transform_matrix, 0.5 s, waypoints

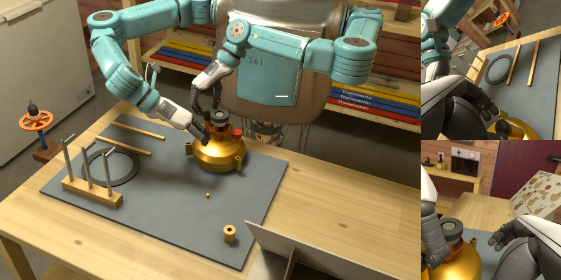R 459 -144 139, -43 28 -86, 45 89 7, 72, tips 15 4 125, 21 90 126, 4 90 125. L 356 -137 152, 2 5 -100, -71 71 2, 29, tips 14 -23 124, 22 -66 125, 4 -69 125. Base. Camera 1243 112 792, -75 -20 -64, -27 96 1
right matrix: -0.785 0.450 -0.427 0.459 0.357 0.891 0.281 -0.144 0.506 0.068 -0.860 0.139; gripper: 0.072; thumb: 0.015 0.004 0.125; index: 0.021 0.090 0.126; middle: 0.004 0.090 0.125
left matrix: -0.708 -0.706 0.024 0.356 -0.704 0.708 0.051 -0.137 -0.053 0.019 -0.998 0.152; gripper: 0.029; thumb: 0.014 -0.023 0.124; index: 0.022 -0.066 0.125; middle: 0.004 -0.069 0.125
base: 0.000 0.000 0.000

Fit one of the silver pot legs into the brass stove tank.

right matrix: -0.953 0.299 -0.041 0.538 0.296 0.954 0.053 -0.221 0.055 0.038 -0.998 0.171; thumb: 0.015 0.004 0.124
left matrix: -0.782 -0.623 0.020 0.346 -0.622 0.782 0.029 -0.063 -0.033 0.010 -0.999 0.218; gripper: 0.034; thumb: 0.015 -0.022 0.124; index: 0.022 -0.071 0.125; middle: 0.004 -0.072 0.125
